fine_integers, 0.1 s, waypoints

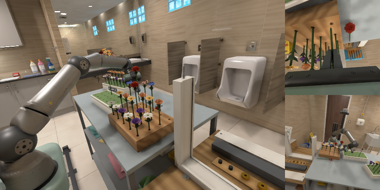R 631 123 289, -13 -73 -67, 99 -17 0, 5. Base. Camera 195 -580 566, 52 78 -35, 81 -58 -10
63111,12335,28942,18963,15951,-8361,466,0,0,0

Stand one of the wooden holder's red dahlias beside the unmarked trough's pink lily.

59822,16652,32493,17308,17491,-7541,0,9,-12,2
